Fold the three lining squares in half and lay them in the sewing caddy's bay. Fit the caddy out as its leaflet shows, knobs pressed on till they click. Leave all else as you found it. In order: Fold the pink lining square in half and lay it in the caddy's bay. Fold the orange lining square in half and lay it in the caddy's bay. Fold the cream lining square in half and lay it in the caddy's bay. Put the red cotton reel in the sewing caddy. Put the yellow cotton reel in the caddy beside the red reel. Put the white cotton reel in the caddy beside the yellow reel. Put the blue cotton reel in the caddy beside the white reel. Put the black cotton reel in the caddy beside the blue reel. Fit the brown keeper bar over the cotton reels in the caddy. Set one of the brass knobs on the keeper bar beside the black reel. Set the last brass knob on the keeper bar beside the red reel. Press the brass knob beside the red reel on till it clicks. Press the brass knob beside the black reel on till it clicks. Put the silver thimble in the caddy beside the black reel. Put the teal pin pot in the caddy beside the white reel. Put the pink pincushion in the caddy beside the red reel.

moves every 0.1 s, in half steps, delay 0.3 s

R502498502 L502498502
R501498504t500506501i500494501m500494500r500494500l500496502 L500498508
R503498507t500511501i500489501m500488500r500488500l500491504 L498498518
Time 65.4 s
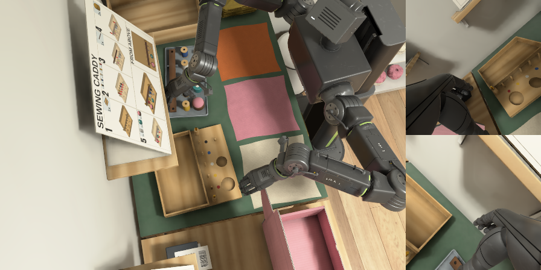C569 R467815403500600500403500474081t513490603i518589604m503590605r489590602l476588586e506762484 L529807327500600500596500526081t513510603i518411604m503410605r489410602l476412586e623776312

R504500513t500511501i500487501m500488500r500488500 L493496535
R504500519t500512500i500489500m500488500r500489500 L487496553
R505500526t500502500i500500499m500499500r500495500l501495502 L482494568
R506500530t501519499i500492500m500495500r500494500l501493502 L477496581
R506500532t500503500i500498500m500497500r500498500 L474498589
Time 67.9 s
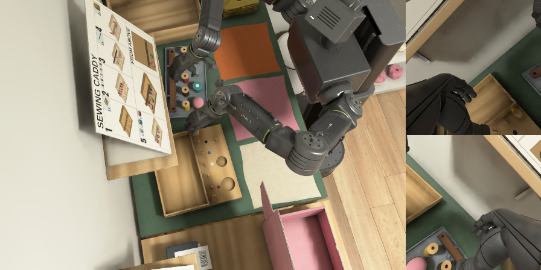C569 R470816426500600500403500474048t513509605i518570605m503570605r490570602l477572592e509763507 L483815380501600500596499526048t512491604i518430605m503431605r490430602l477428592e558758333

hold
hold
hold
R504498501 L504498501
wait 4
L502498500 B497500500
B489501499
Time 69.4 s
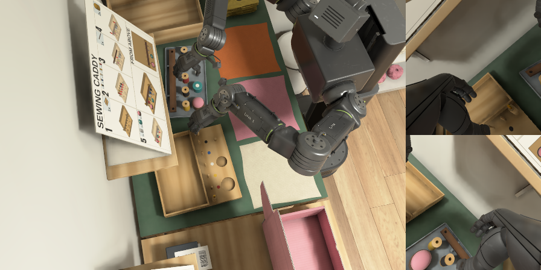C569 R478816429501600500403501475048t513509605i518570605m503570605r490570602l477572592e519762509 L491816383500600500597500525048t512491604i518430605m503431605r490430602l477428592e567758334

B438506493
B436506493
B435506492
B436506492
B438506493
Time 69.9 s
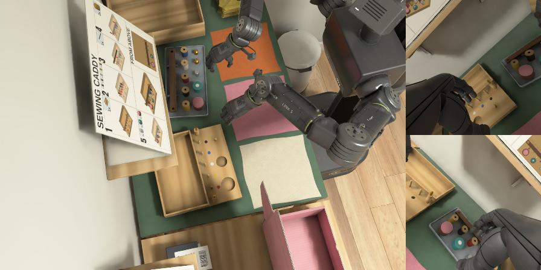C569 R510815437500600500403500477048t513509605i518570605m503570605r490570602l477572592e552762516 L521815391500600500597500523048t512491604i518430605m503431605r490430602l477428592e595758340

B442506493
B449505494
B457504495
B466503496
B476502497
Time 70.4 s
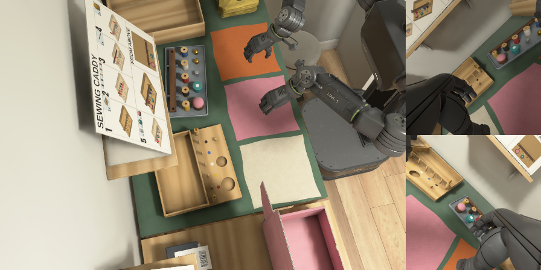C569 R543815445500600500402500480048t513509605i518570605m503570605r490570602l477572592e586763523 L553815398500600500598500520048t512491604i518430605m503431605r490430602l477428592e624758346

B487501498
hold
hold
hold
hold
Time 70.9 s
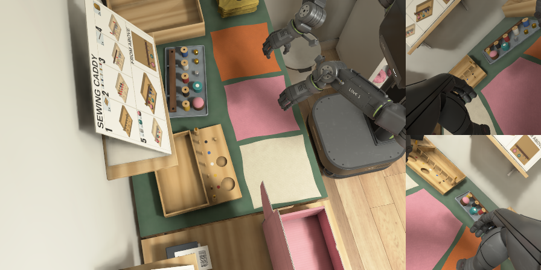C569 R554815448500600500402500481048t513509605i518570605m503570605r490570602l477572592e598763525 L563815401500600500598500519048t512491604i518430605m503431605r490430602l477428592e635758348

hold
hold
hold
hold
L502498498
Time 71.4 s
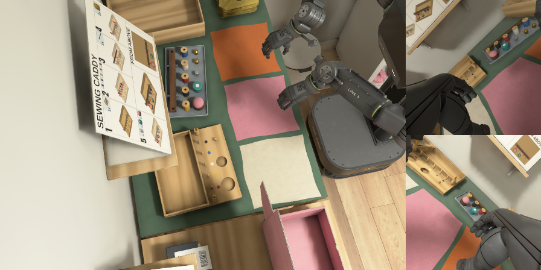C569 R554815448500600500402500481048t513509605i518570605m503570605r490570602l477572592e598763525 L563815401500600500598500519048t512491604i518430605m503431605r490430602l477428592e635758348

L504494493
L506490481502498502500e514494493
L507482465504496503500e527488485
L509474447505494503500e544484476
L515466427507492506500e560482467
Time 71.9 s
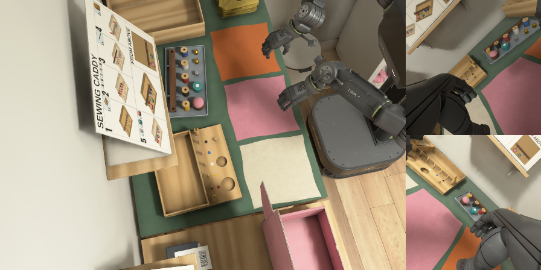C569 R554815448500600500402500481048t513509605i518570605m503570605r490570602l477572592e598763525 L563815400500600500598500520048t512491604i518430605m503431605r490430602l477428592e636758347

L521460415511490508500e575484460
L530454404516490509500e593486454
L537450397522490513500e606494450
L544448395527490516500e617506446
L551448400535492519500e625522446
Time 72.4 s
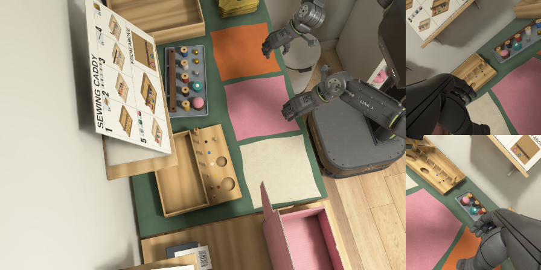C569 R554815448500600500402500481048t513509605i518570605m503570605r490570602l477572592e598763525 L566808385495600507597503525048t512491604i518430605m503431605r490430602l477428592e649754340

L557452410544494525500e630542445
L558454426551498531500e627564446
L556458446558502536500e617588448
L549458471565508542500e599610453
L538458495568514548500e576630458
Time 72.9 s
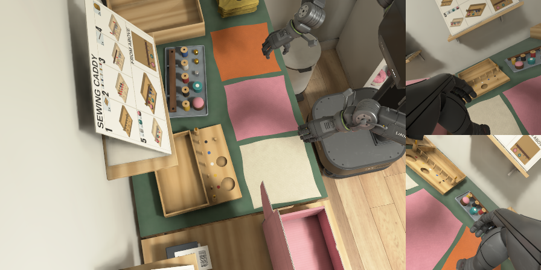C569 R554815447500600500402500481048t513509605i518570605m503570605r490570602l477572592e598763525 L575797365480592533594510532048t512491604i518430605m503431605r490430602l477428592e676760328

L523464507570516549500e546646464
L499490494565510540500e512656470
L467540471555500519500e471660480
L434594464542496496500e436650491
L409634484529498477500e401638505
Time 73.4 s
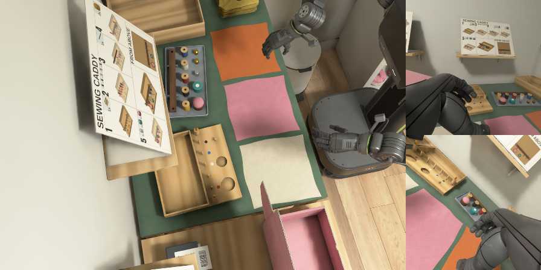C569 R554815447500600500402500481048t513509605i518570605m503570605r490570602l477572592e598763525 L581789362459556572591524533048t512491604i518430605m503431605r490430602l477428592e691787319

L392650527515506466500e370612517
L385650575502514462500e354582528
L388642612488520461500e339548539
L397628636475526462500e337518549
L408612643460526463500e337490559
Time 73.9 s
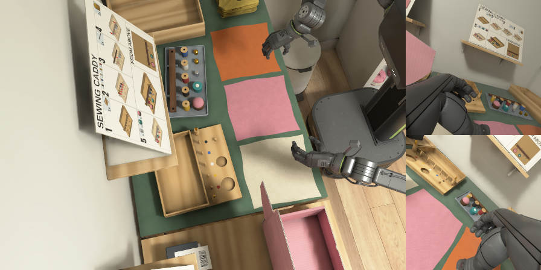C569 R554815447500600500402500481048t513509605i518570605m503570605r490570602l477572592e598763525 L563813362467544583594505535048t512491604i518430605m503431605r490430602l477428592e671815320

L422596635449526469500e344464566
L434580615438522475500e357442571
L443562590431520480500e375428575
L448544563427514487500e390422578
L452524535426510493500e409416576
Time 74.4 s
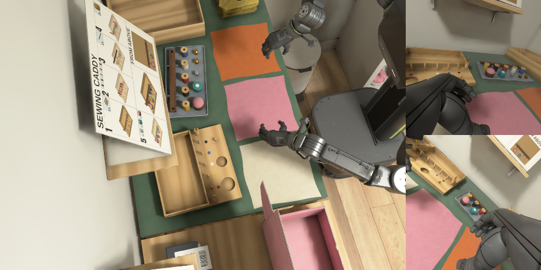C569 R553815447500600500402500481048t513509605i518570605m503570605r490570602l477572592e598762525 L545838390496569572598488517048t512491604i518430605m503431605r490430602l477428592e639813332

L454508513429506498500e428414573
L458492496432502503500e443418568
L462480486440498504500e457430561
L469474480450498506500e467440552
L475474481460498506500e477452542
